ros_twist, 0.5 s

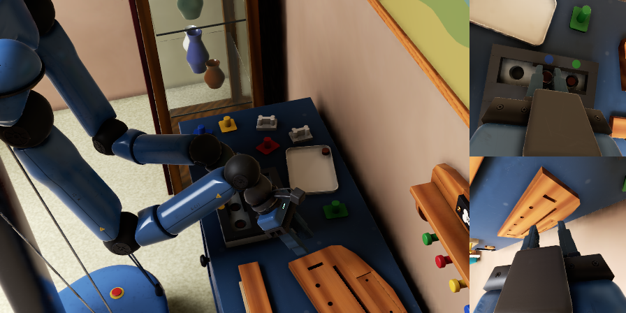R 593 -347 108, 50 -29 -82, 50 87 0, 37. L 566 -116 56, 63 0 -78, 0 -100 0, 20. Base. Camera 336 -1272 1198, 10 75 -65, 98 -20 -8

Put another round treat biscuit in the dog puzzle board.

right_twist: {linear: {x: 0.000, y: 0.000, z: 0.000}, angular: {x: 0.00, y: 0.00, z: 0.00}}
right_gripper: {position: 0.037}
left_twist: {linear: {x: 0.002, y: 0.000, z: -0.024}, angular: {x: -0.01, y: 0.01, z: 0.00}}
left_gripper: {position: 0.035}
cmd_vel: {linear: {x: 0.000, y: 0.000}, angular: {z: 0.000}}
